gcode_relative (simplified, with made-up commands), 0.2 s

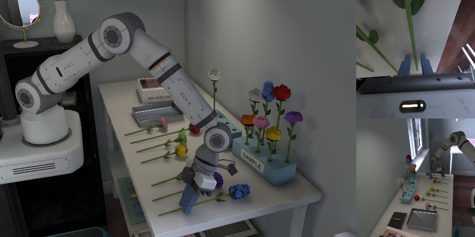R 438 -397 17, -41 -3 -91, 5 -100 1, 23. Camera 207 -1132 660, 25 87 -43, 96 -28 -1

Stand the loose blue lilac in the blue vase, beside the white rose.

G91 G1 X0.0 Y0.0 Z0.0 A0.0 B0.0 C0.0 S0.4
